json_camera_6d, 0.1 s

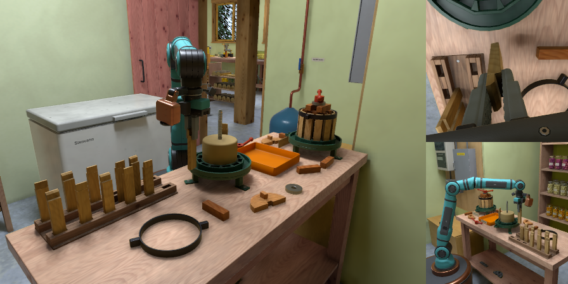R -68 -22 967, -1 95 32, 83 18 -52, 13. Base. Camera 500, 0 -95 -32
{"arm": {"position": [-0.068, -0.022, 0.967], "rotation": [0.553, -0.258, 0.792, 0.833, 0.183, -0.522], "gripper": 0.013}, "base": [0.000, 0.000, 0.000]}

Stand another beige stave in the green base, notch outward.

{"arm": {"position": [0.004, -0.035, 0.971], "rotation": [0.451, -0.281, 0.847, 0.893, 0.143, -0.428], "gripper": 0.000}, "base": [0.000, 0.000, 0.000]}
